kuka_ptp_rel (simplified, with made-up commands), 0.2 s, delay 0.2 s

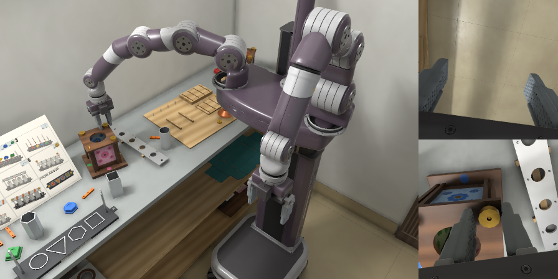R joints 58 72 16 47 0 46 -135, 342 -640 164, 0 0 -100, -98 22 0, 33. L joints 3 11 33 106 0 30 -3, 389 207 332, 0 0 -100, 0 100 0, 94. Torso joints 905. Base. Camera 959 502 1108, -57 -50 -65, -66 75 -1

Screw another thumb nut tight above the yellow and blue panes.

R: PTP_REL {A1 -0.18, A2 -0.09, A3 0.03, A4 0.05, A5 -0.42, A6 -0.05, A7 -2.33}
